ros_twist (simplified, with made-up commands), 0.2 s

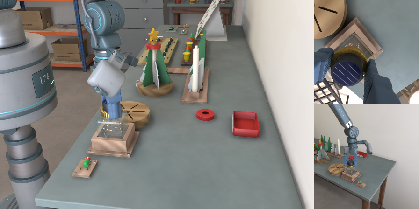R 500 -286 112, 3 -7 -100, 52 -85 7, 58. Base. Camera 721 -983 500, -13 88 -45, 99 14 -3

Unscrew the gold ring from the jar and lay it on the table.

twist: {linear: {x: 0.037, y: 0.039, z: 0.001}, angular: {x: 0.01, y: -0.02, z: 1.91}}
gripper: {position: 0.048}
cmd_vel: {linear: {x: 0.000, y: 0.000}, angular: {z: 0.00}}
